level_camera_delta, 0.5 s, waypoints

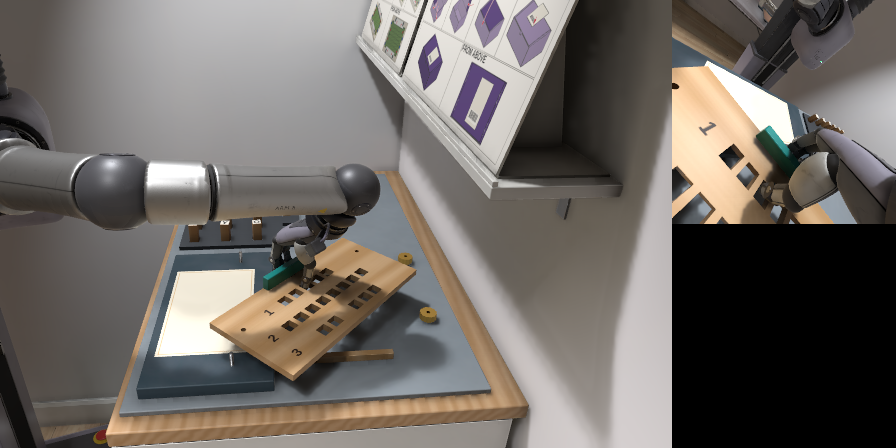R -55 469 702, -1 100 0, -82 -1 57, 31, tips 13 17 104, 17 60 105, 3 60 105, -11 60 102. Base. Camera 552, 1 47 88, 100 -3 0

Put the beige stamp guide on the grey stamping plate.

R486499500499564500485t501534487i500480494m500491497r500495499 B500500500
